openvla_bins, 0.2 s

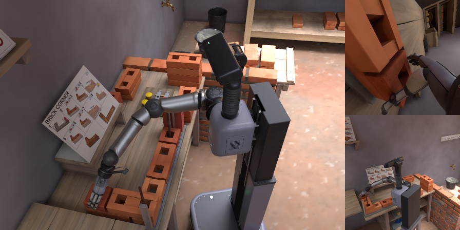R -336 369 1377, -31 60 73, -23 70 -68, 81, tips 12 -27 93, 18 108 91, 3 108 94, -10 108 90. Base. Camera 1344, -7 -69 -72

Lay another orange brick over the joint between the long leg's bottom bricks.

127 123 122 128 128 128 255 128 128 128 128 128 128 128 128 128 128 128 128 128 128 128
